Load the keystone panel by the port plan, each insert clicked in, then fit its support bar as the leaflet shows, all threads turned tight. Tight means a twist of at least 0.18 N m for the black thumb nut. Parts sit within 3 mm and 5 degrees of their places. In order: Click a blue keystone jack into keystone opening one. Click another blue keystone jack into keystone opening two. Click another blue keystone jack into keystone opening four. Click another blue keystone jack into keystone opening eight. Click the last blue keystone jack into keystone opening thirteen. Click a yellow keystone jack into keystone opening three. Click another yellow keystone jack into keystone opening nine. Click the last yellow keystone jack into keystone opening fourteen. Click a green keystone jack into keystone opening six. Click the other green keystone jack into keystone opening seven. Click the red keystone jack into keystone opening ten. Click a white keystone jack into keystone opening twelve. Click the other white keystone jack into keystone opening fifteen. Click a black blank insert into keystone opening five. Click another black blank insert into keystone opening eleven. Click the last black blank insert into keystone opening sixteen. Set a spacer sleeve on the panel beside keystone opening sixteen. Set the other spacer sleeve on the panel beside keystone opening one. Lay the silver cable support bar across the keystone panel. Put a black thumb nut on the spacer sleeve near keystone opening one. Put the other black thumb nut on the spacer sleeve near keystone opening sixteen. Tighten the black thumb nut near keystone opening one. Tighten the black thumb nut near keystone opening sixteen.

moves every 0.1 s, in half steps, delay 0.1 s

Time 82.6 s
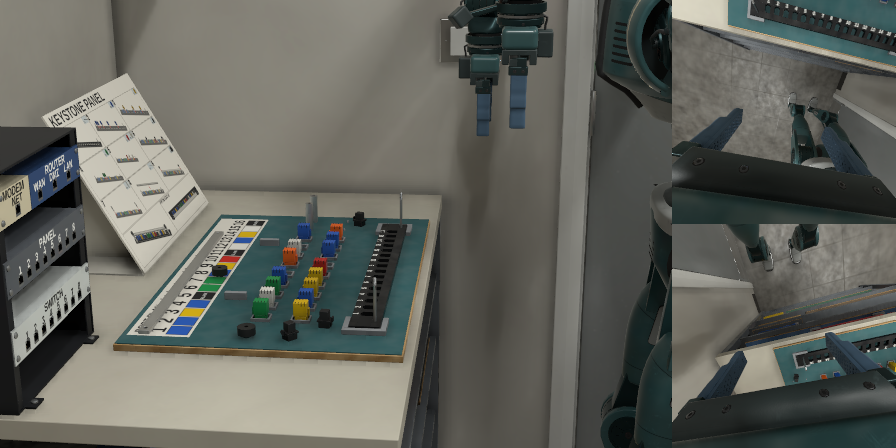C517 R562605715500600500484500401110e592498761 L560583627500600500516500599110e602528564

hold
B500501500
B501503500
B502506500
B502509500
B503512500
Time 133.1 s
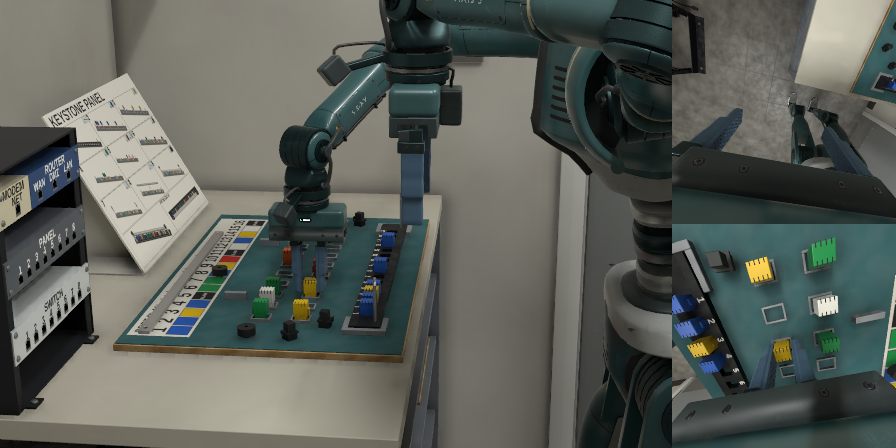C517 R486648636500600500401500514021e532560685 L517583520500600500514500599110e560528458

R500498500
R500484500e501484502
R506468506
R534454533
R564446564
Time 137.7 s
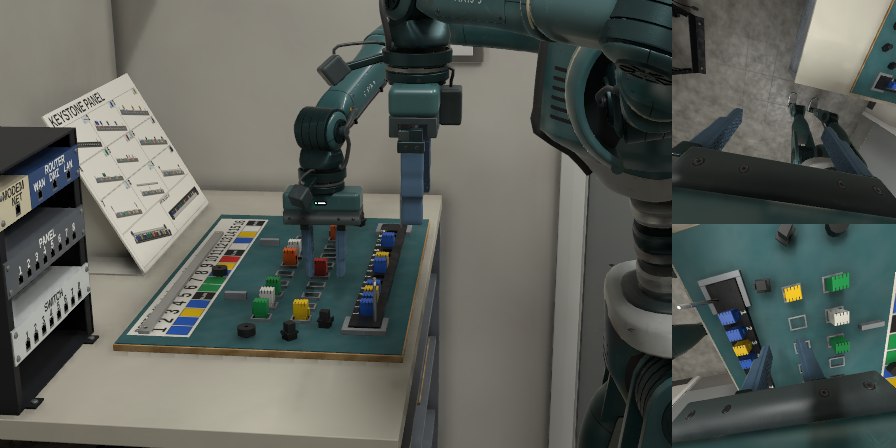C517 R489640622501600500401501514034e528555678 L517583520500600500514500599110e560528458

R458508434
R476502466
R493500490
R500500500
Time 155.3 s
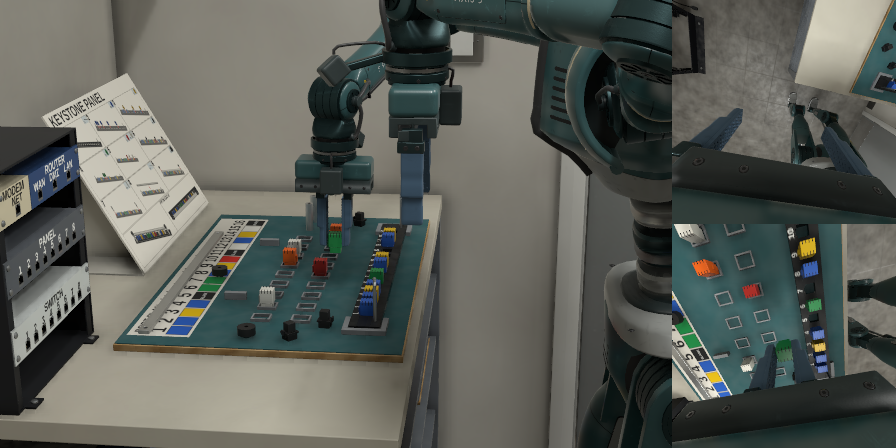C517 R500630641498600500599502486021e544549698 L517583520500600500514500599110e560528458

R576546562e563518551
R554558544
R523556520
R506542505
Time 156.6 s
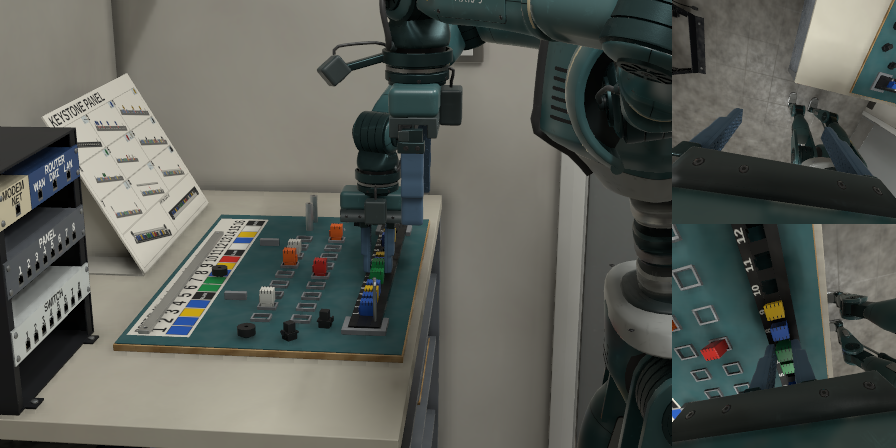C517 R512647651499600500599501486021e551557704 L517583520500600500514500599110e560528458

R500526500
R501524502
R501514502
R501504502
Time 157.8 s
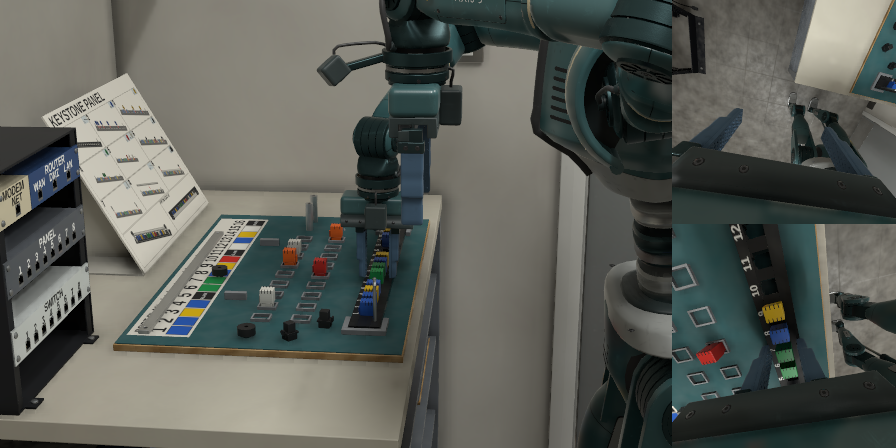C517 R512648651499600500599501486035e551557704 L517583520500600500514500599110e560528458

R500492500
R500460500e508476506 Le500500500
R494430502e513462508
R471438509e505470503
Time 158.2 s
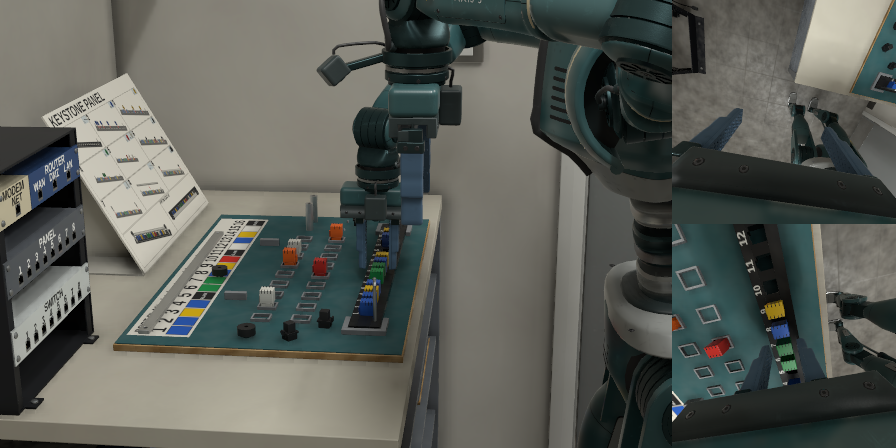C517 R511640651498600500599502486035e553553705 L517583520500600500514500599110e560528458

R445468518e489486491
R426504524e473504481
R421528527e467516477
R430530524e467514475
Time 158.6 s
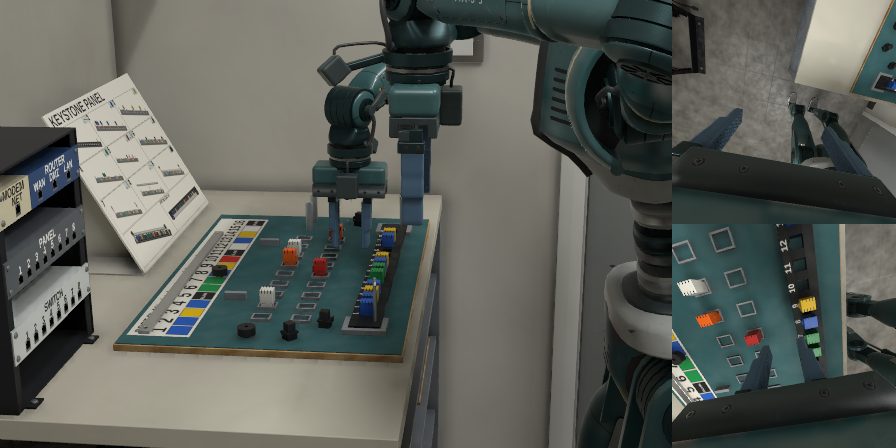C517 R497639656499600500599501486035e548553702 L517583520500600500514500599110e561528458

R443518520e472512477
R468508510e486506488
R490504503e494504495
Re500502500
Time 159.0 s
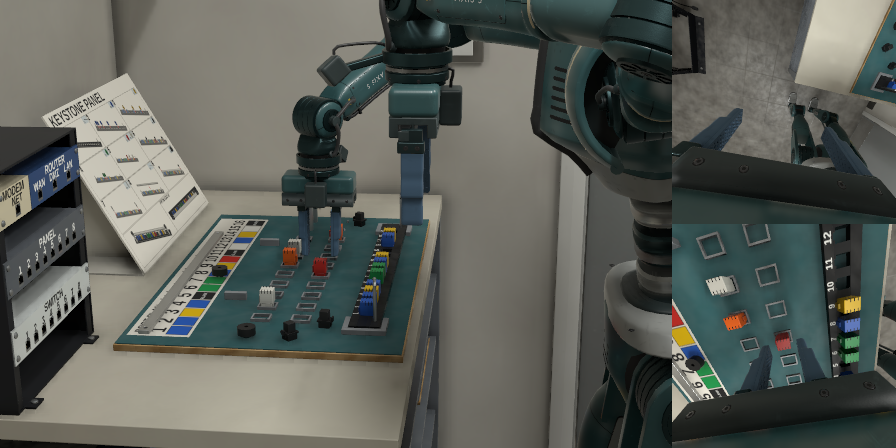C517 R489641658499600500599501486035e545555699 L517583520500600500514500599110e560528458

hold
hold
hold
R498514501
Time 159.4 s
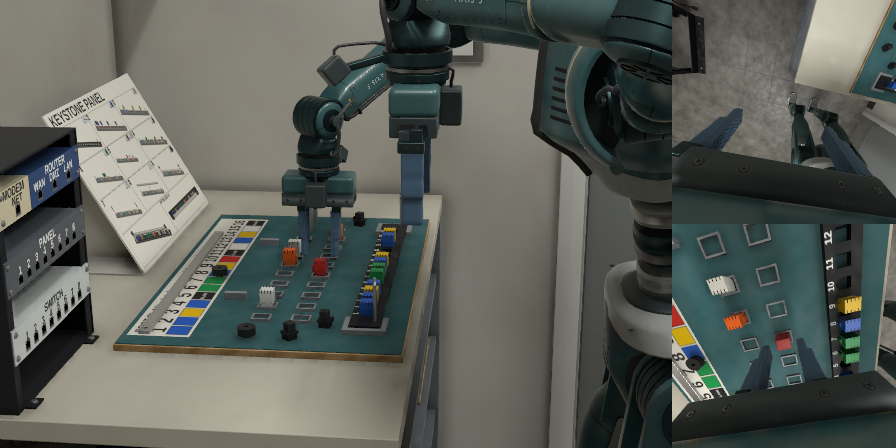C517 R489641658499600500599501486035e545555699 L517583520500600500514500599110e560528458

R496526501
R498532501
R500528500
R500516500
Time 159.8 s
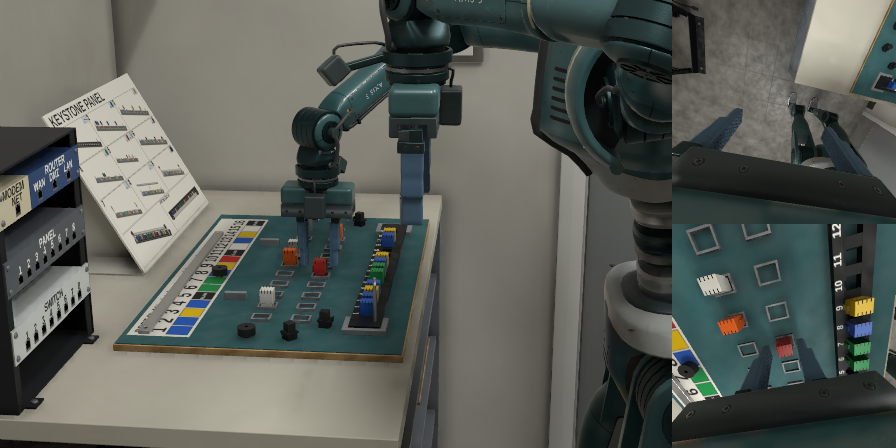C517 R489647658499600500599501486035e543558698 L517583520500600500514500599110e560528458

hold
R500500500
hold
R500500500502500499465
hold
R500500500500500500500
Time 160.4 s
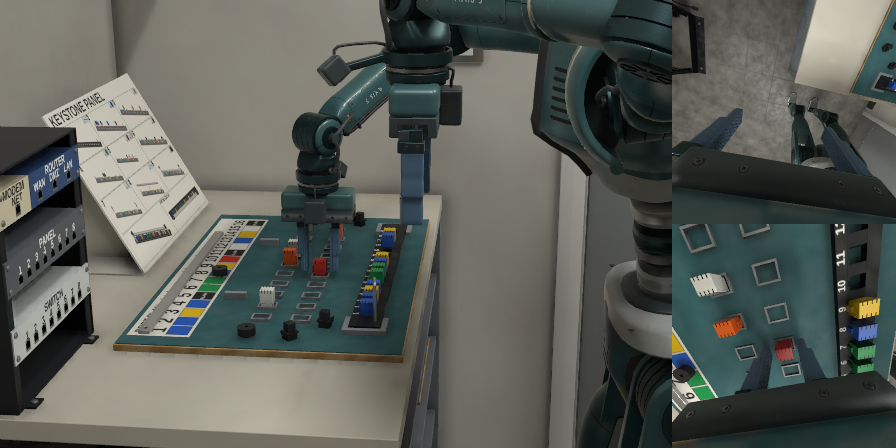C517 R489648658499600501599501486031e543558698 L517583520500600500514500599110e561528458

hold
hold
hold
R500498500
R500484500
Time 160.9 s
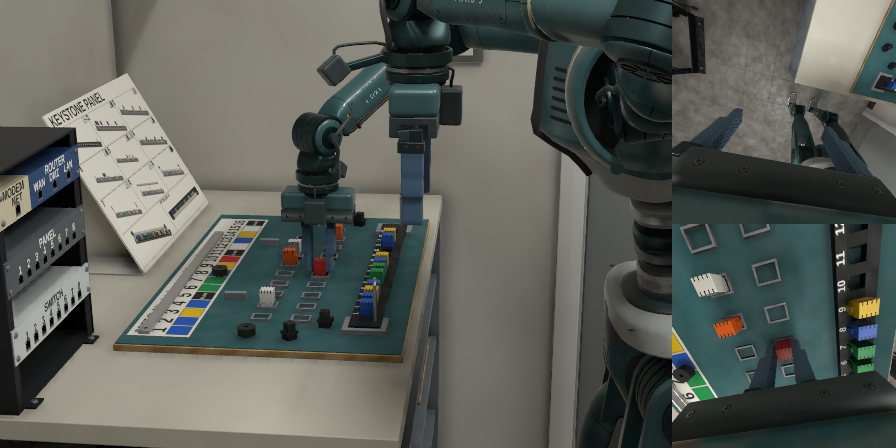C517 R489648658499600501599501486021e543558698 L517583520500600500514500599110e560528458

R505468503
R530452514
R558444526
R579452536
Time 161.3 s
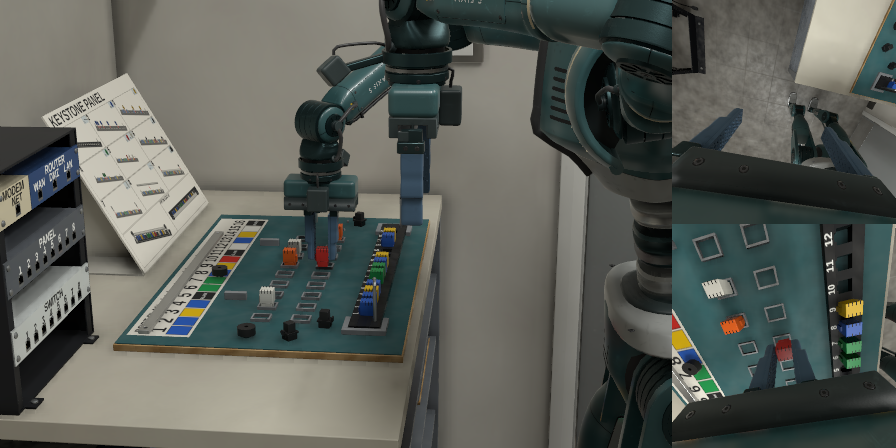C517 R493640660499600501599501486021e550553704 L517583520500600500514500599110e560528458

R587468537
R585496536
R573522531e564508530
R544540520e532508515
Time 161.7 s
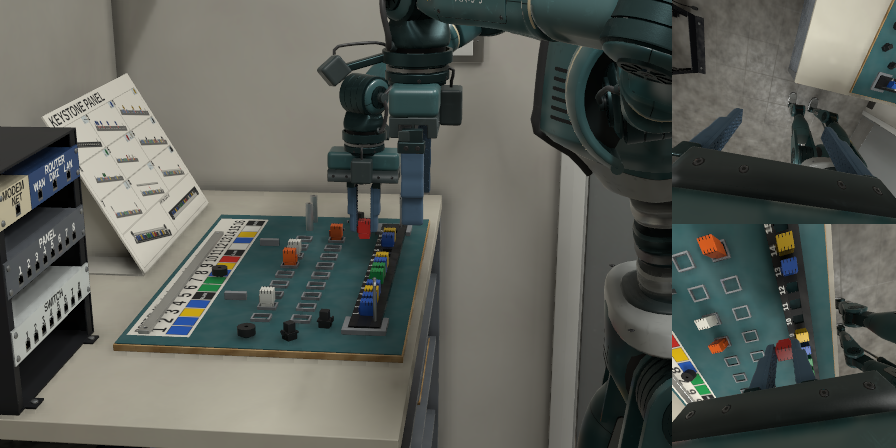C517 R511636668498600501599502486021e567553713 L517583520500600500514500599110e560528458

R515544508e497510499
R501530502
hold
hold
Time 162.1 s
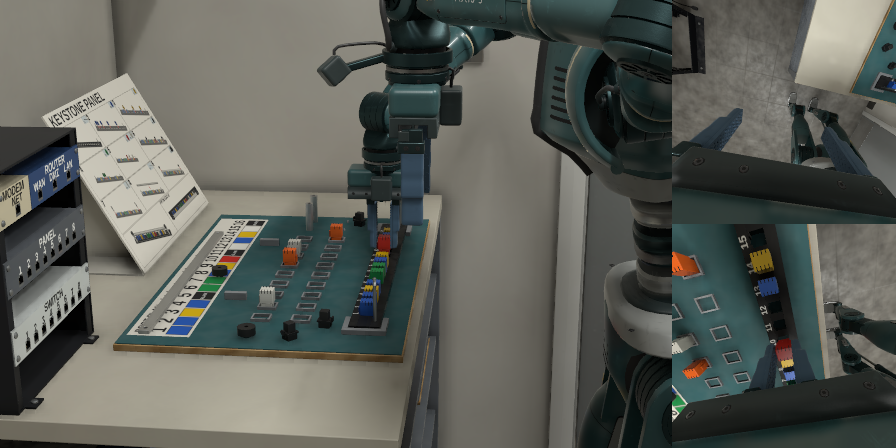C517 R515643670499600501599501486021e567554713 L517583520501600500514500599110e560528458

hold
R497506499
R497514499
R500518500
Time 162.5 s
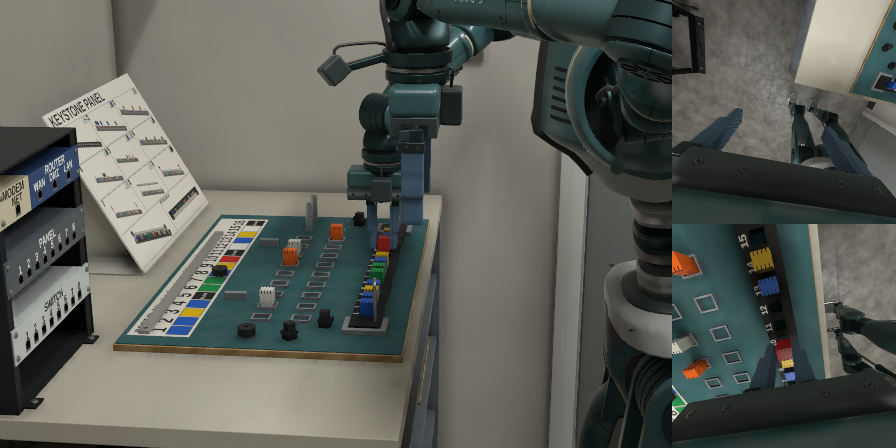C517 R514644670499600501599501486021e566554713 L517583520500600500514500599110e560528458

R501522502
R501528502
R500530500
R500524500
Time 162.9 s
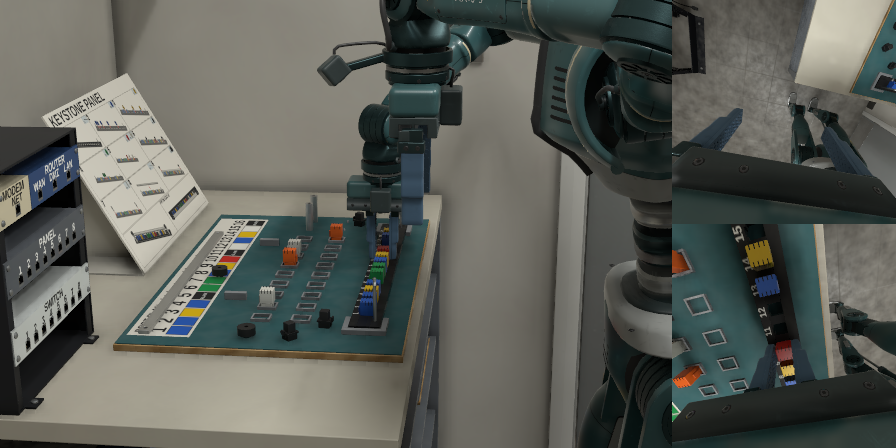C517 R514648670499600501599501486021e565556712 L517583520500600500514500599110e560528458

R500522500e503514501
R500512500e508514504
R500504500e510508505
R500502500
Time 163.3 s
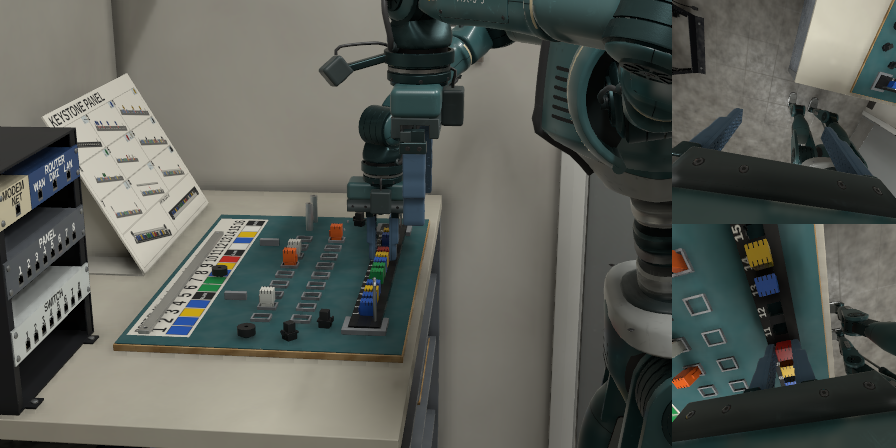C517 R514648670499600501599501486021e566558713 L517583520500600500514500599110e561528458

hold
hold
hold
R500500500498500501514
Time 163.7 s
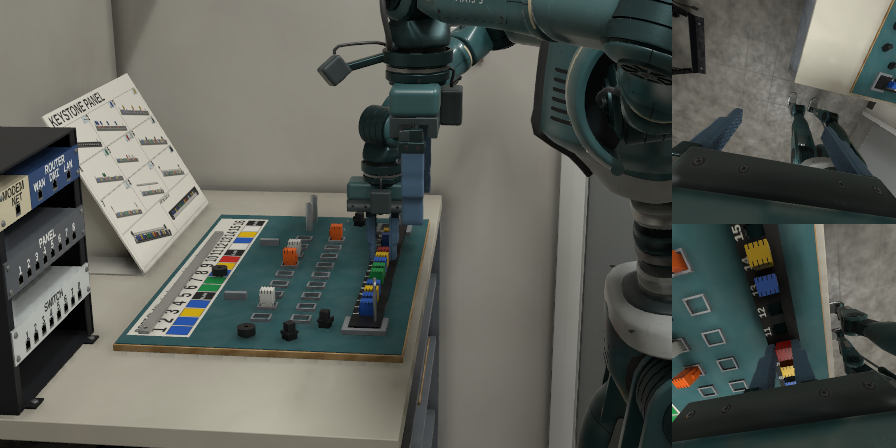C517 R514648670499600501599501486021e566558713 L517583520500600500514500599110e561528458

hold
hold
hold
R500480500
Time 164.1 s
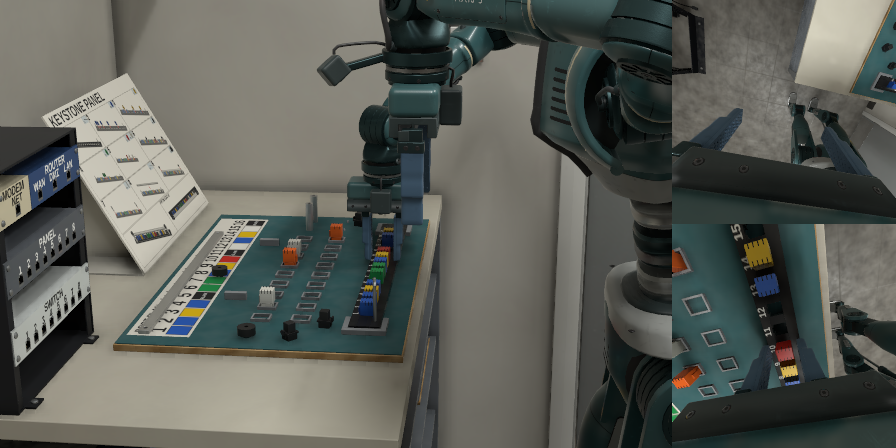C517 R515648670499600500599502486035e566558713 L517583520500600500514500599110e561528458

R500444500
R481428481
R448440449
R421464424
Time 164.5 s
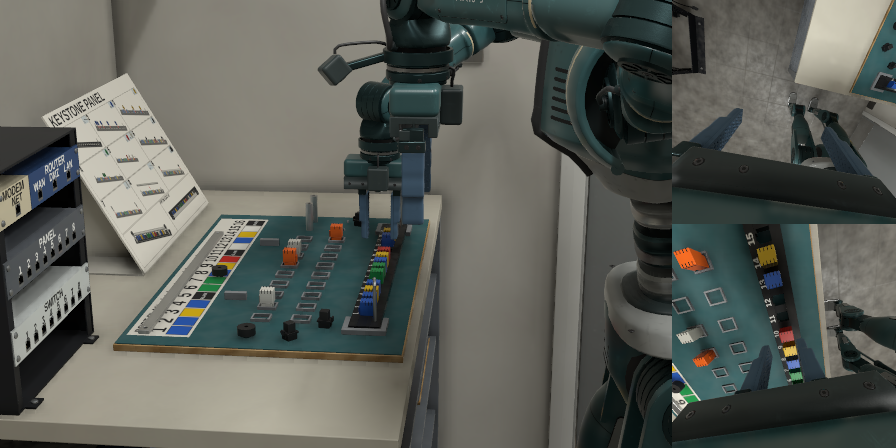C517 R510635665498600500599502486035e564554711 L517583520500600500514500599110e561528458

R409488411
R408504408e391498421
R408510410
R406514410500500500500
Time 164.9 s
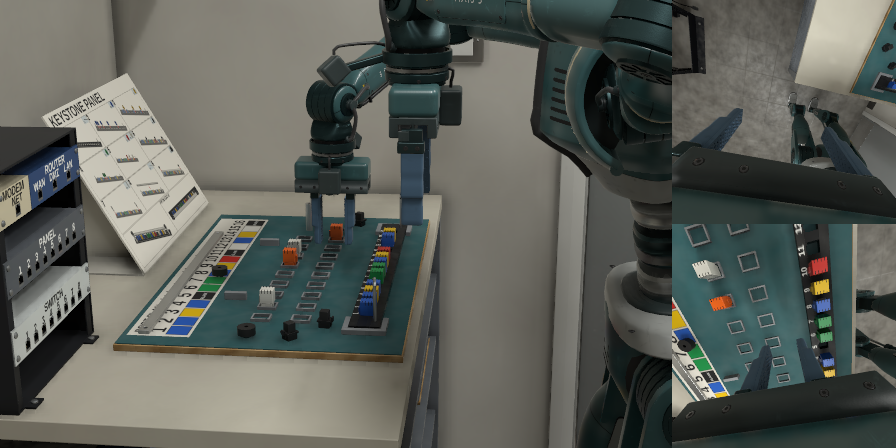C517 R490634646499600500599501486035e541554695 L517583520500600500514500599110e561528458

R406522410
R418528419
R434530437
R458524461
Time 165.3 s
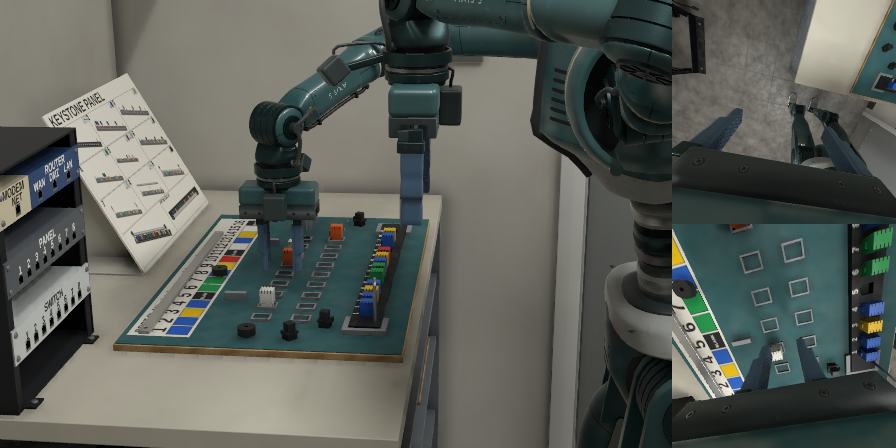C517 R473640628500600500599500486035e526560675 L517583520500600500514500599110e561528458

R483512485
R496504499
hold
hold
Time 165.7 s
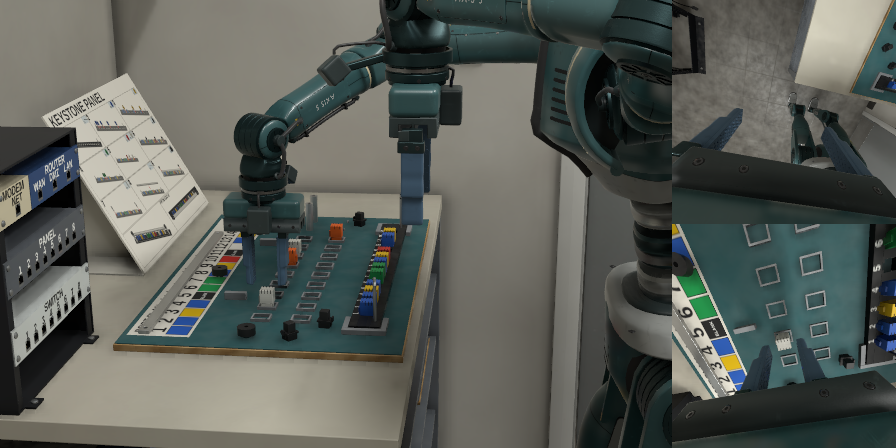C517 R470641626500600500599500486035e525562672 L517583520500600500514500599110e561528458

R500500500
R500502500
R498514501
R496526501500502500500
R498532501
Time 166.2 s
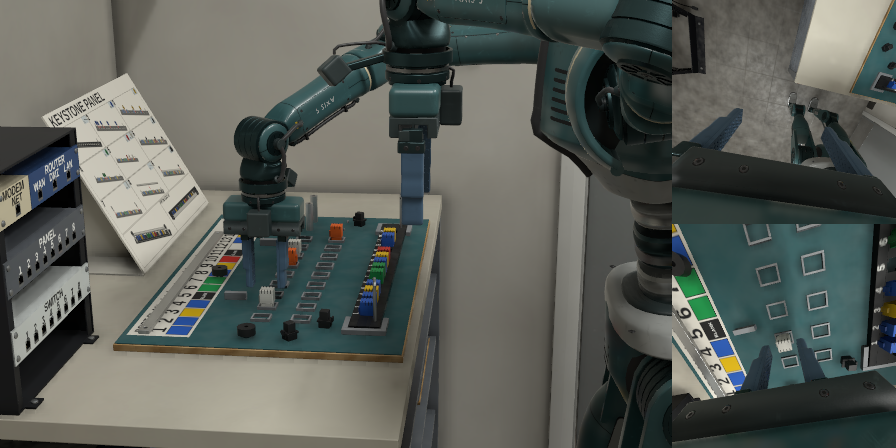C517 R470644626500600500599500486035e525563671 L517583520500600500514500599110e561528458

R500528500
R500516500
R500506500
hold
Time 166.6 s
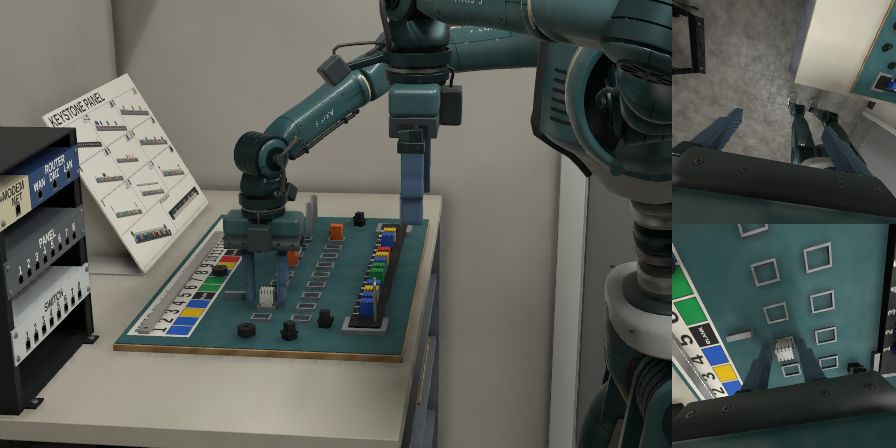C517 R470648626500600500599500485035e525566670 L517583520500600500514500599110e561528458

hold
R500500500501500502465
hold
R499498503500500500500
hold
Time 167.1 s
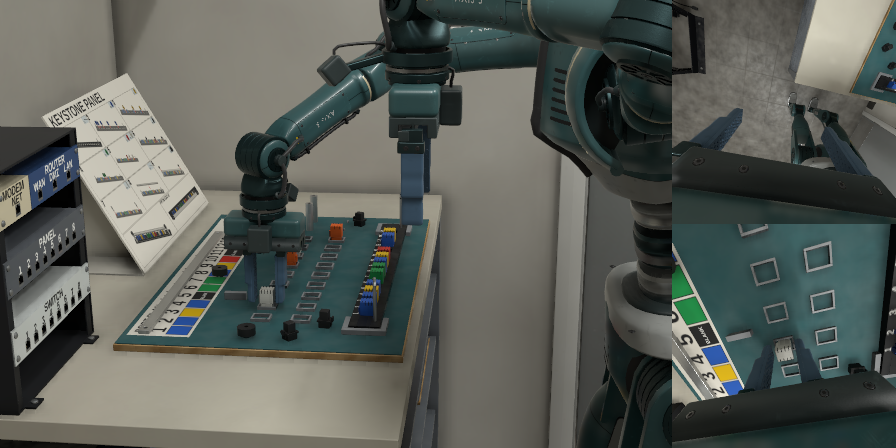C517 R470648626499600500599501485022e525565670 L517583520500600500514500599110e561528458

R500500500
hold
R500498500
R500484500
R504468505
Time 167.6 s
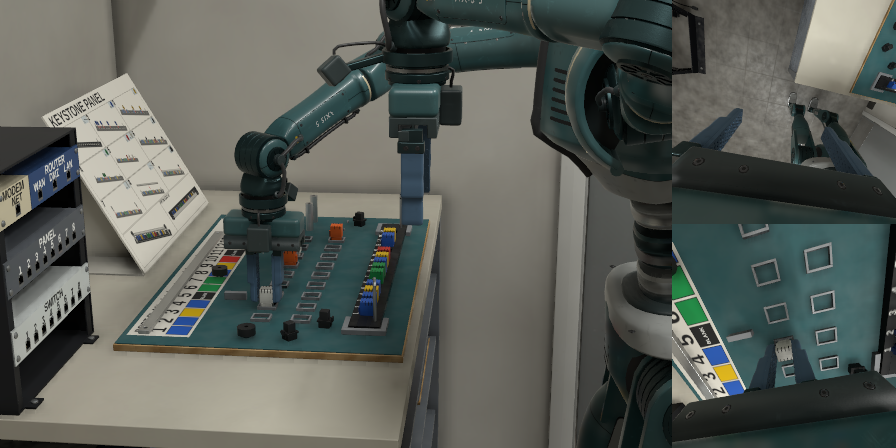C517 R470648626499600500599501485021e525565671 L517583520500600500514500599110e561528458

R527448531
R551436561
R571448585
R581472596
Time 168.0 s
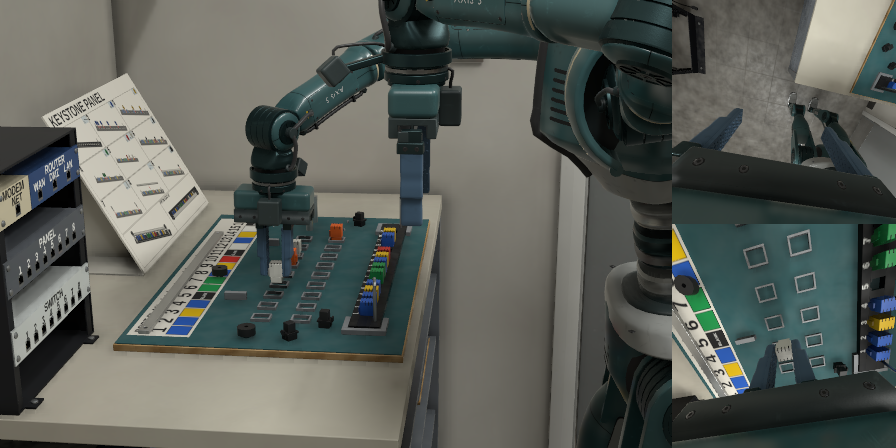C517 R477636635498600500599502485021e533556686 L517583520500600500514500599110e561528458

R585490601e582478594
R585498601
R585504601501500497500
R585510601
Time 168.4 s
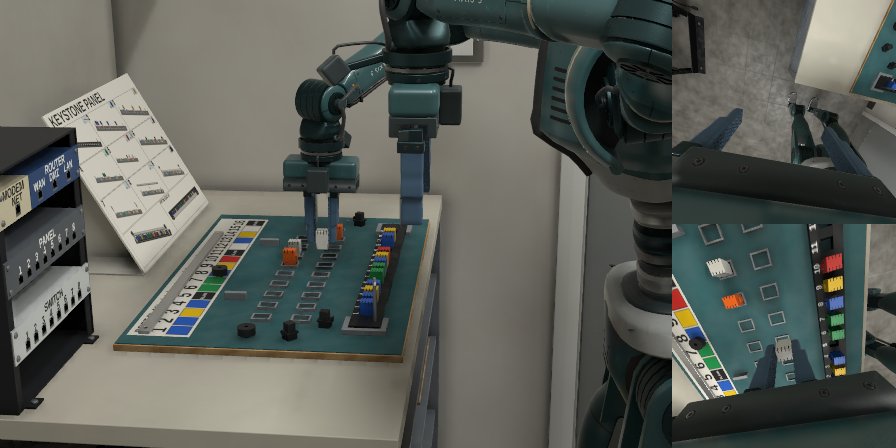C517 R495634657498600500599502485021e552553705 L517583520500600500514500599110e561528458

R584518599
R580526594
R563536574500498500500
R544540551
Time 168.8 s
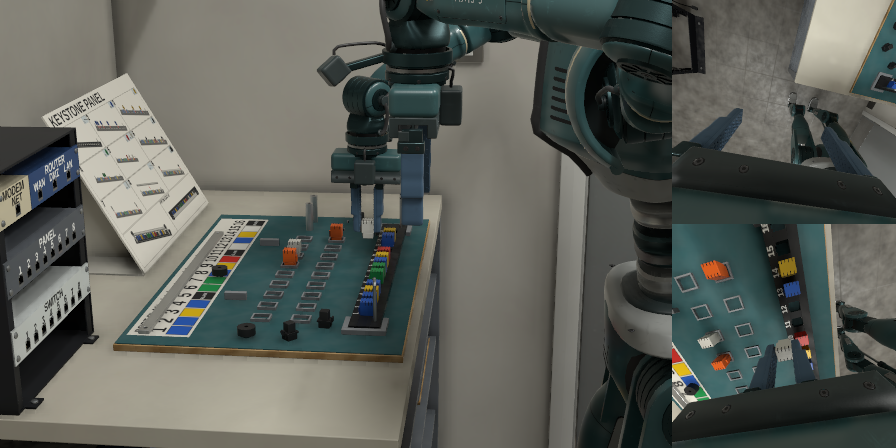C517 R512638678499600501599501485021e574556715 L517583520500600500514500599110e561528458

R521526527
R506508511
hold
R500500500
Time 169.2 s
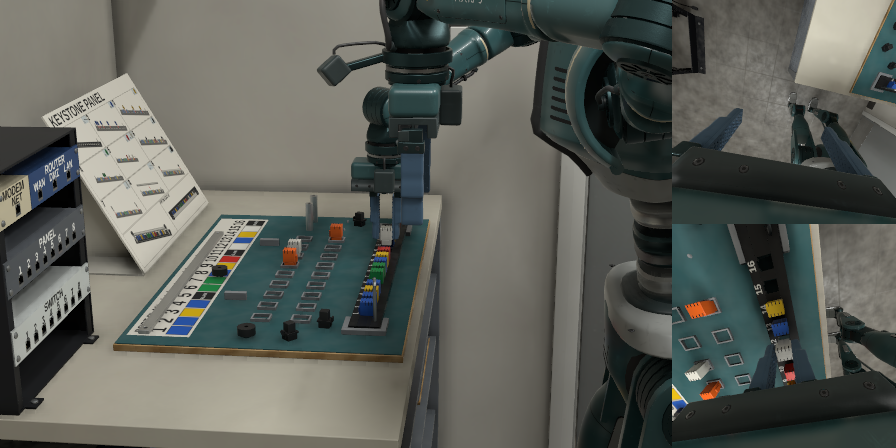C517 R516643683499600501599501486021e577557716 L517583520500600500514500599110e561528458

R499502498
R499508498e494494500
R500514500
R500516500
R500522500
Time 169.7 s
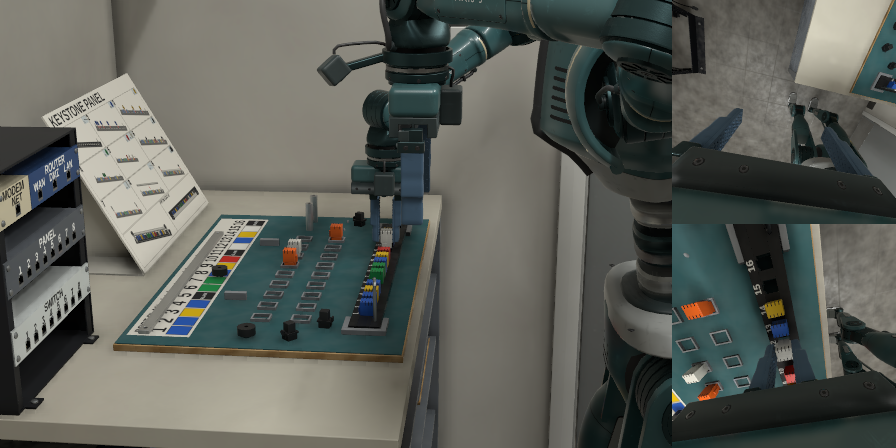C517 R516645683499600501599501486021e576557716 L517583520500600500514500599110e560528458

R500528500
R500530500
R500524500
hold
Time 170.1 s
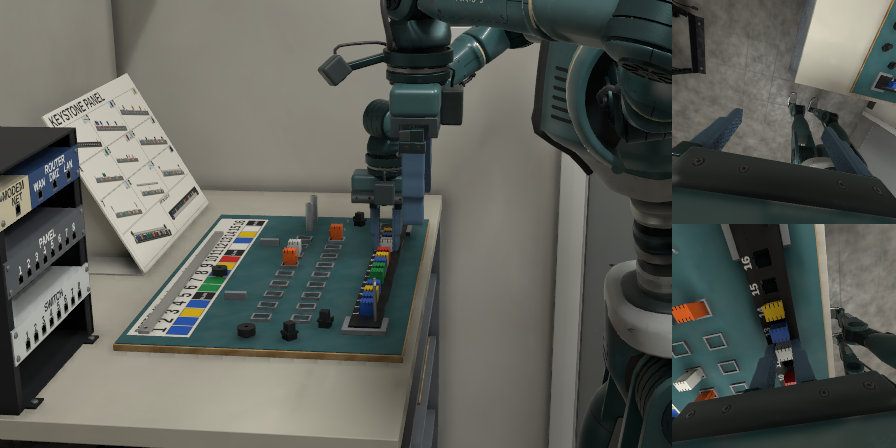C517 R516648683498600501599502486021e574558716 L517583519500600500514500599110e560528458

R503514501
R502504499
R502502499
hold
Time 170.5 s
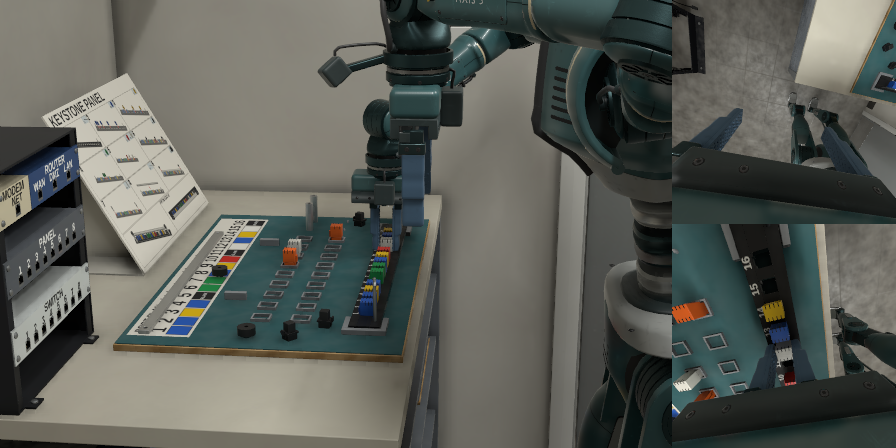C517 R516648683499600501599502486021e575558716 L517583520500600500514500599110e560528458

hold
hold
R500502500499500498514
hold
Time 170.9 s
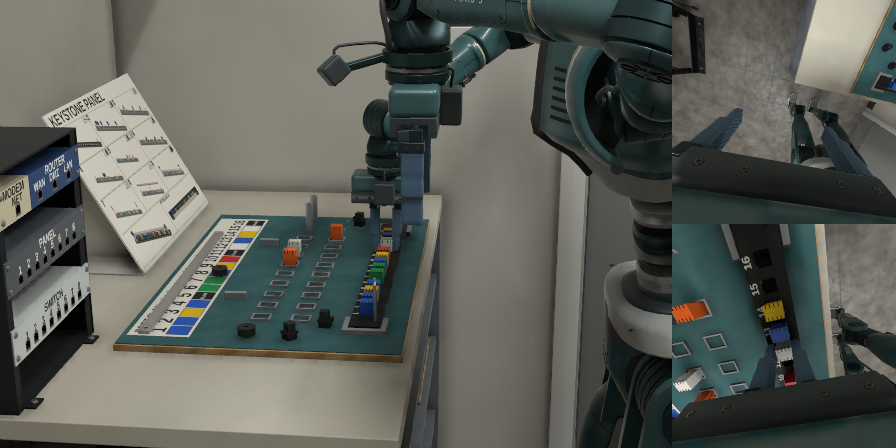C517 R516648683499600501599501486026e575558716 L517583520500600500514500599110e560528458

hold
hold
R500494500
R500466500
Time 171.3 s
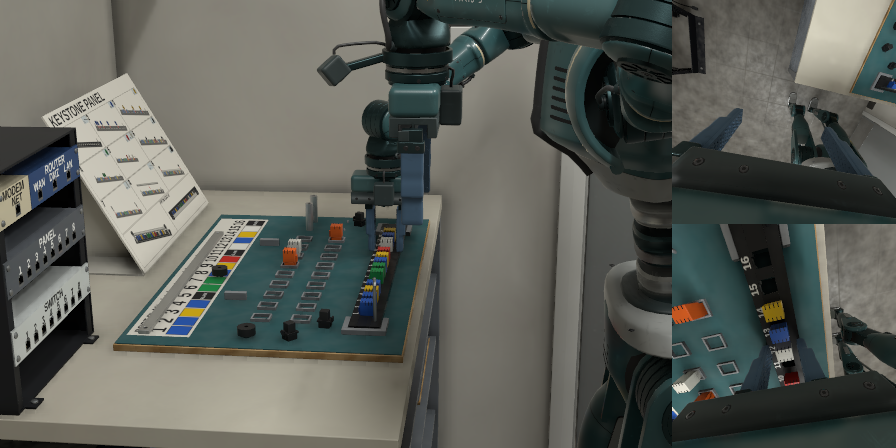C517 R516648683499600501599501486035e575558716 L517583520500600500514500599110e560528458

R496438499
R468430500
R439442500
R415478502e432488478
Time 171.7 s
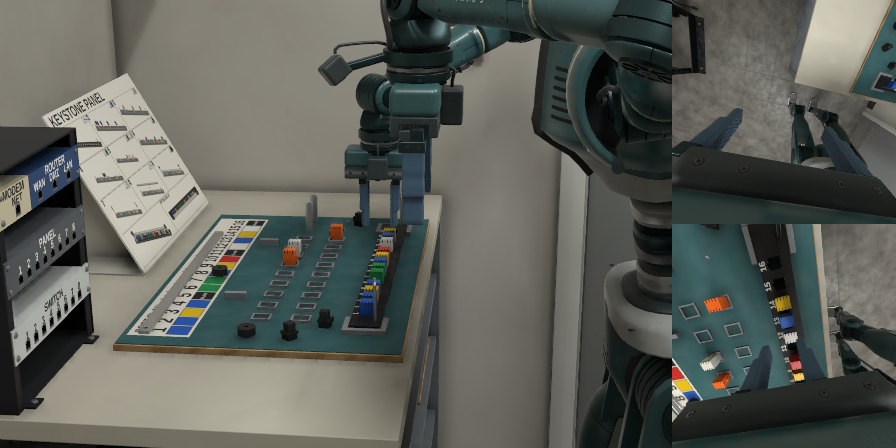C517 R510634683499600501599501486035e573555715 L517583520500600500514500599110e561528458

R400514502e411498465
R394532502e404508455
R396534502
R410526501
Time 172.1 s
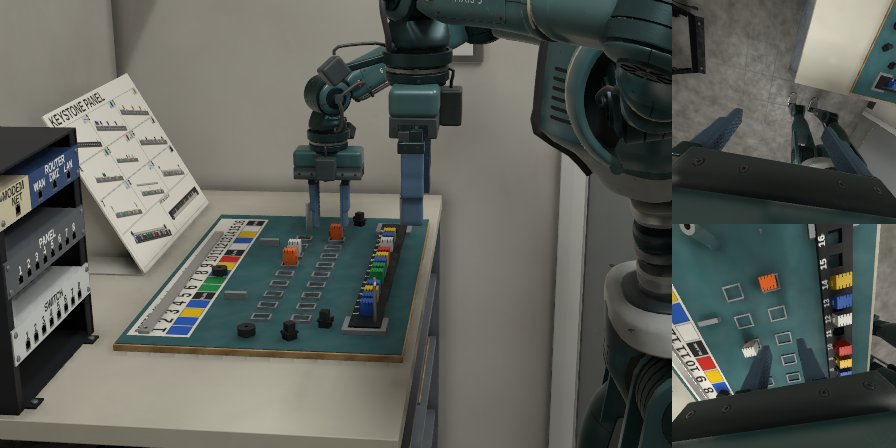C517 R488639683500600500599500486035e554556706 L517583520500600500514500599110e560528458

R429516502
R459508503
hold
hold
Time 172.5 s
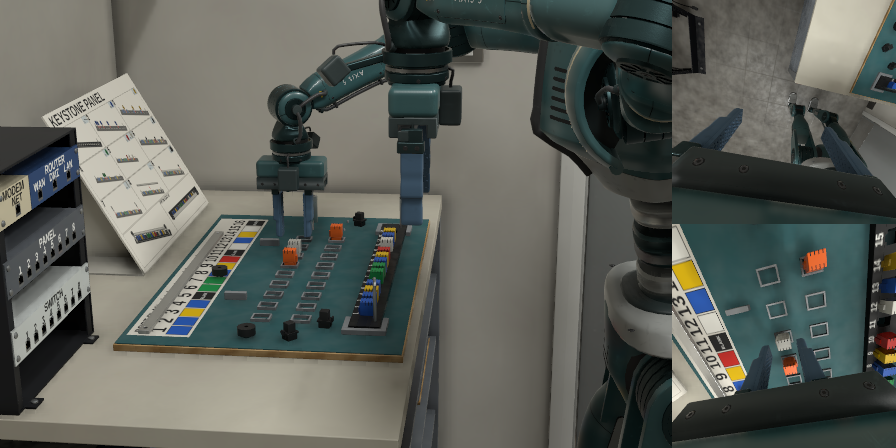C517 R478641683500600500599500486035e546559700 L517583520500600500514500599110e561528458

hold
hold
R498514501501502502500
R497526499
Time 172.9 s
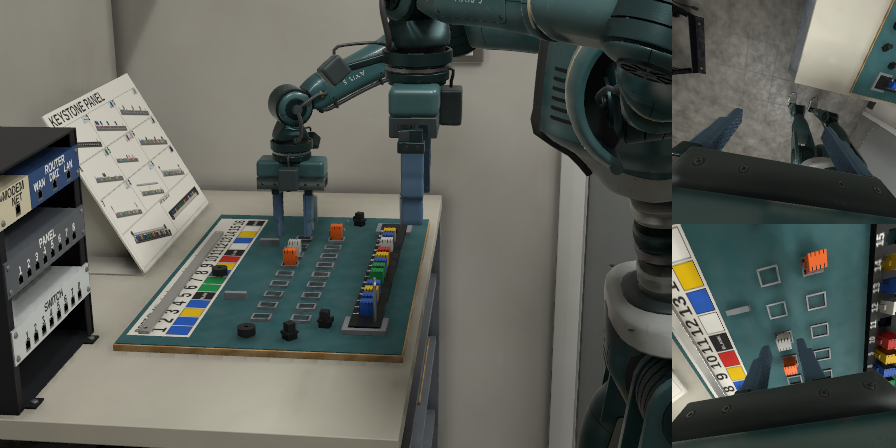C517 R478642683499600500599501486035e546559700 L517583520500600500514500599110e561528458

R499532498
R500528500
R501518502
hold
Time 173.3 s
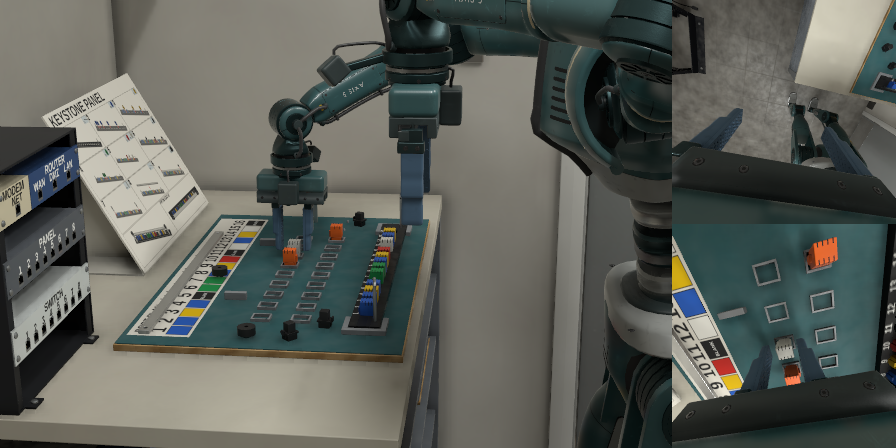C517 R478648683499600501599501485035e545562699 L517583520500600500514500599110e560528458

hold
hold
R500500500500500500465
hold
hold
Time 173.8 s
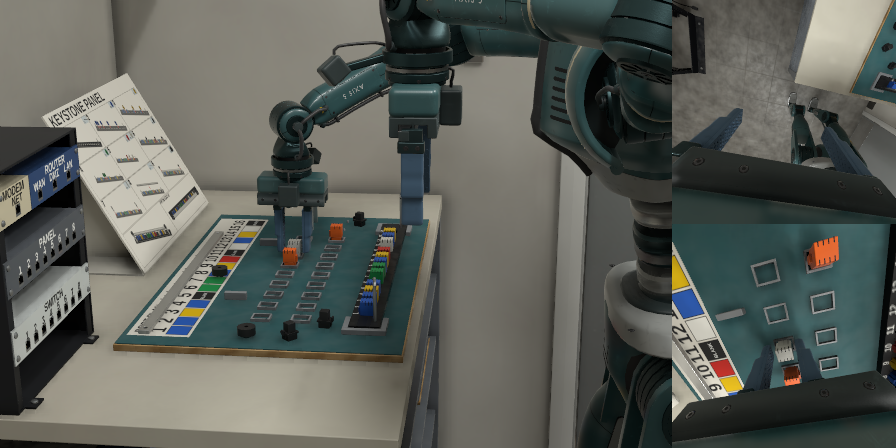C517 R478648683499600501599501485022e545562699 L517583520500600500514500599110e560528458

hold
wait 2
R500492500
R500476500
R519458509
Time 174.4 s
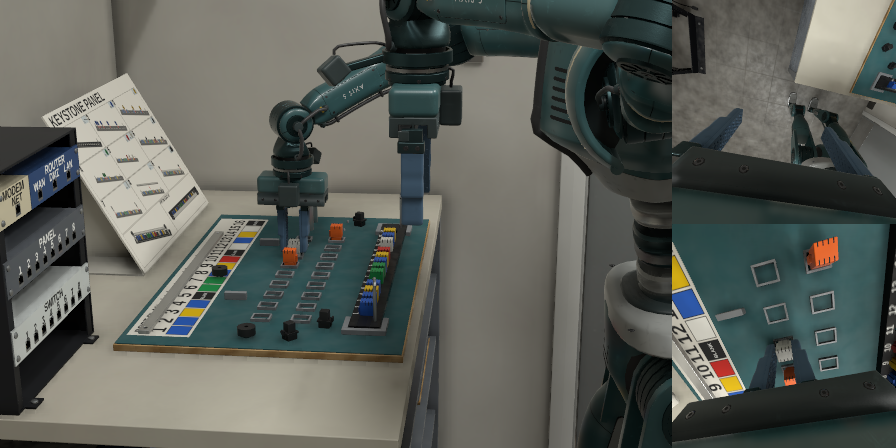C517 R478647683499600501599501485021e546561700 L517583520500600500514500599110e560528458

R556444524
R586444540
R601452546
R605464546
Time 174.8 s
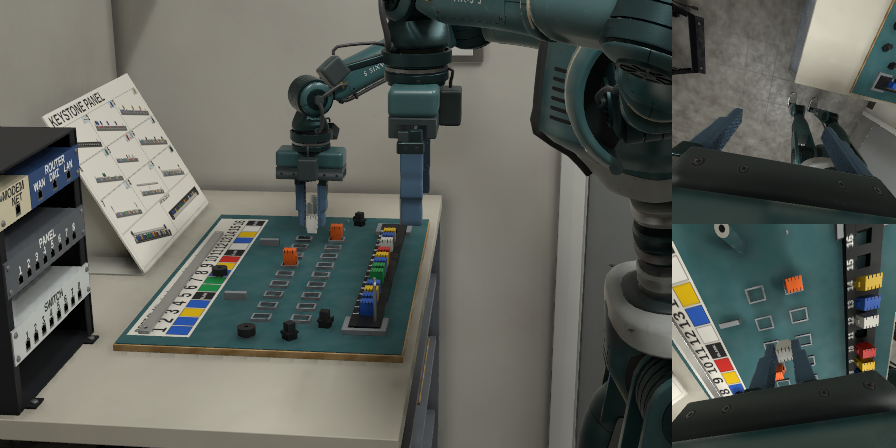C517 R491636690498600501599502485021e563555711 L517583520500600500514500599110e560528458

R607476548
R603500547
R593534542
R566554529
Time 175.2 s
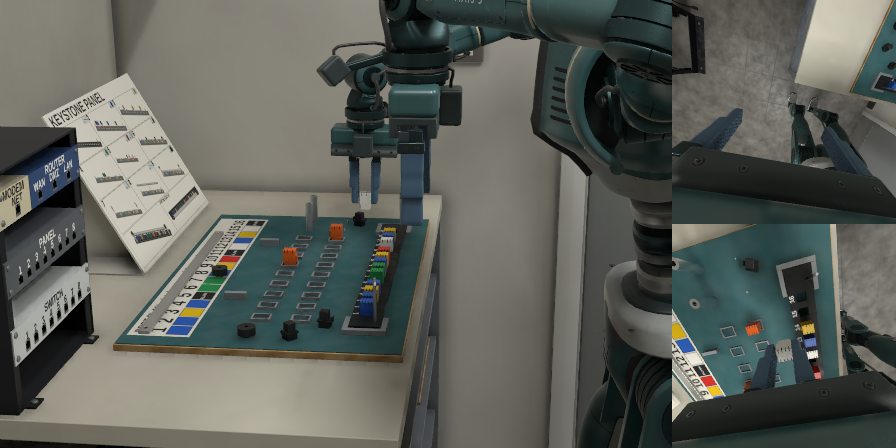C517 R513633700498600501599502485021e586556718 L517583520500600500514500599110e560528458

R530556514501498497500e509506503
R505540503e485500499
R497518499500500500500
R500504500
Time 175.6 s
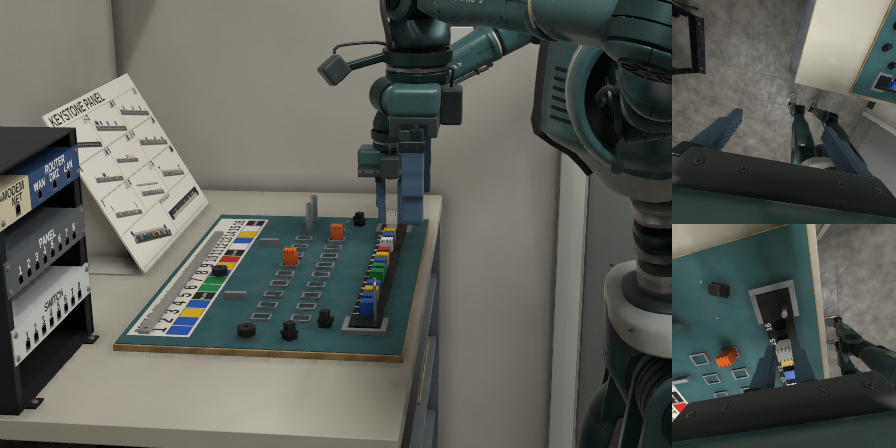C517 R519643703500600502599501486021e586557718 L517583520500600500514500599110e560528458

hold
hold
R498506501
R498512501498500501500
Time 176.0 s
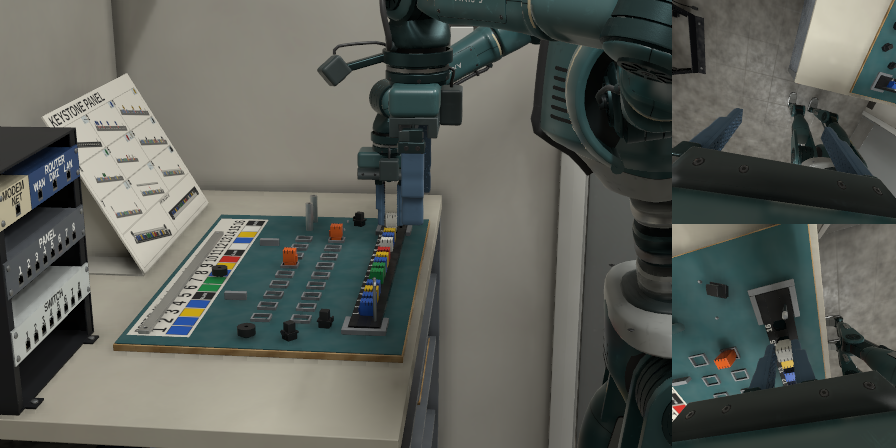C517 R519643703499600501599501486021e586557718 L517583520500600500514500599110e560528458

R500518500
R500522500
R498528501
R500530500
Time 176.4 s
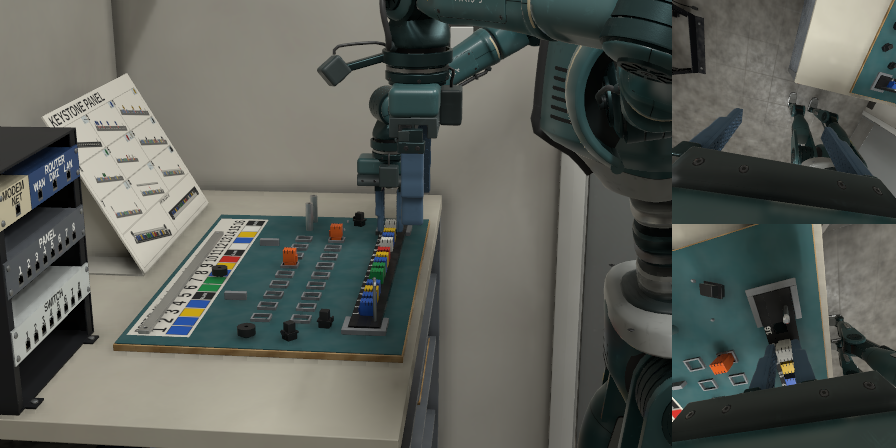C517 R519647703499600500599501486021e584558718 L517583520500600500514500599110e560528458

R500524500
R500522500
R500512500
R500504500
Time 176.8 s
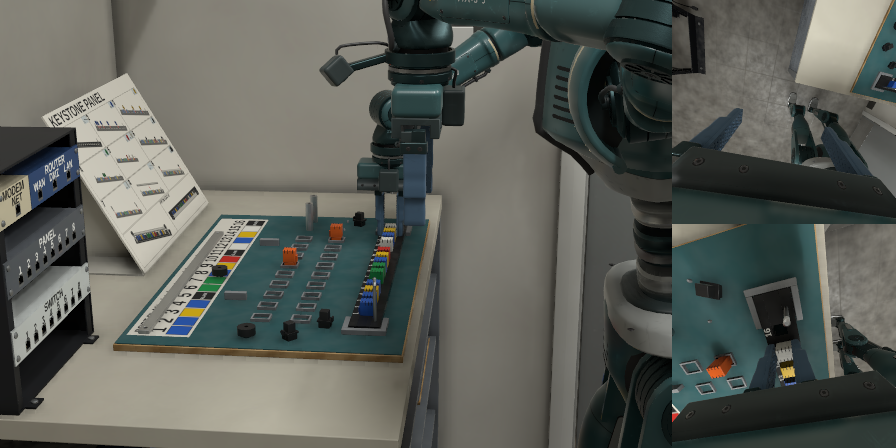C517 R519648703499600501599501486021e584558718 L517583520500600500514500599110e560528458

R500502500
hold
hold
hold
R500500500500500500514
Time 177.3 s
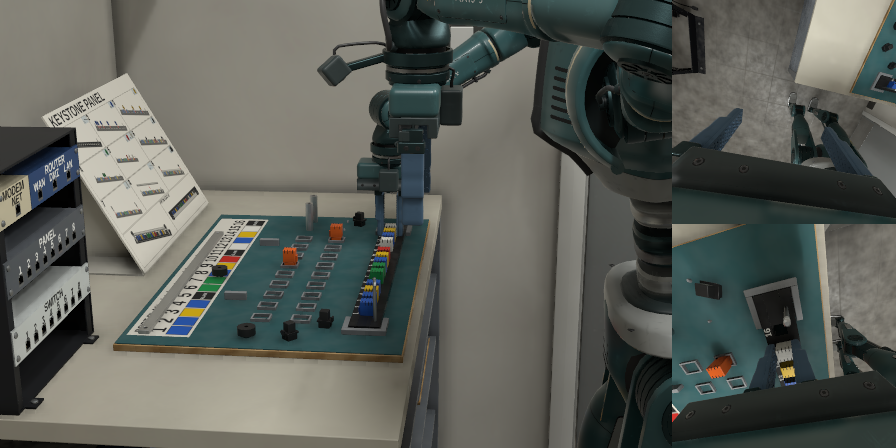C517 R519648703499600501599501486021e584558718 L517583520500600500514500599110e560528458

hold
hold
R500500500
R500478500
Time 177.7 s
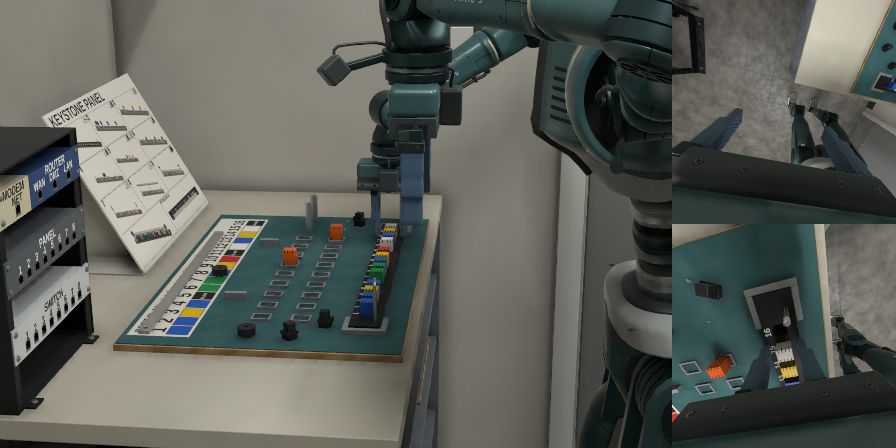C517 R519648703499600501599501486035e585558718 L517583520500600500514500599110e560528458

R500436500
R491416478500496500500
R477426440500490500500
R465454408499484498500e446480490
